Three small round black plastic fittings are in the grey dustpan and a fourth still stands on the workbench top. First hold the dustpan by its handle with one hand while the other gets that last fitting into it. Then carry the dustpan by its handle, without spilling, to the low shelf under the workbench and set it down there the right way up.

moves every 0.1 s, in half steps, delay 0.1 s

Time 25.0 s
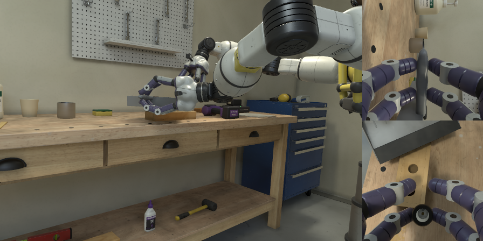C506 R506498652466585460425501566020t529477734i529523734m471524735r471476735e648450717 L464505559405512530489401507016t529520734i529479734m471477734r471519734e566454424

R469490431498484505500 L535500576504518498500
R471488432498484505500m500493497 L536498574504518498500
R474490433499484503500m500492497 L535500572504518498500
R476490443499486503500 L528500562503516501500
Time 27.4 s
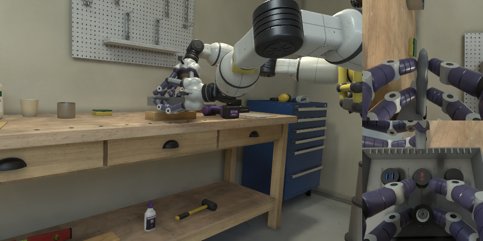C506 R496505626474583452412500548020t529477734i529523734m471524734r471476735e632454691 L476505586413513548491401509016t529520734i529479734m471477734r471519734e562454435

Rm500490497
Rr500510497
Rt500493500i500507500m500496498r500504497
Rt500484500i500516500m500508498r500493498
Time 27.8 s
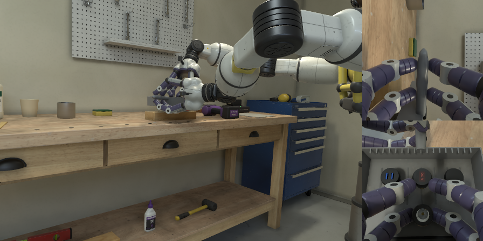C506 R496505626473583452412500548022t529476734i529524734m471524734r471476735e632454691 L476505586413513548491401509016t529520734i529479734m471477734r471519734e562454435

Rm500511498r500490498
Rm500513499r500488499
Rm500510501r500490501
Rm500505502r500494502
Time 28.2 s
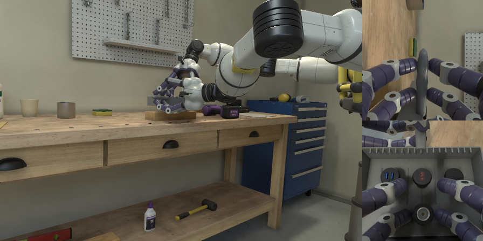C506 R496505626473583452412500548051t529461734i529538734m471535733r471466733e632454691 L476505586413513548491401509016t529520734i529479734m471478734r471519734e562454435

hold
hold
R501498502
R506492508
R511484519
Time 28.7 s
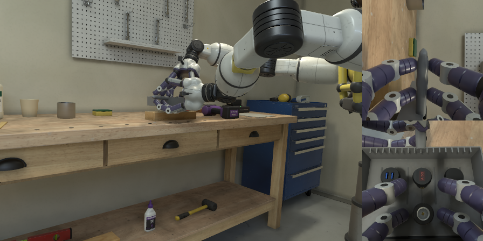C506 R496505627473584452412500548051t529461734i529539734m471539735r471461734e632454692 L476505586413513548491401509016t529520734i529479734m471478734r471519734e562454435

R518470536
R528454547 L502498499504500498500
R529432544 L507498497504502498500
R529414531501498502500 L514498492
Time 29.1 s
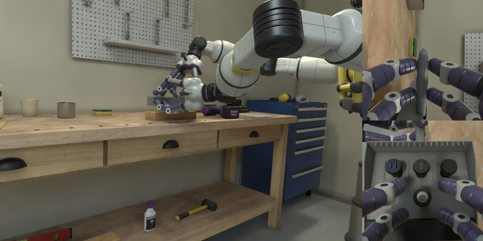C506 R501496635472583452413499549052t529461734i529539734m471538735r471461734e637450700 L477505586414513549491401509016t529520734i529479734m471478734r471519734e562454435

R533400516506496504500 L524502480504504498500
R544396504513496505500 L539502474504508498500
R556404488523492507500 L555502462504512498500
R567420469530490508500e529420515 L567502454504514498500m499534484e528504421
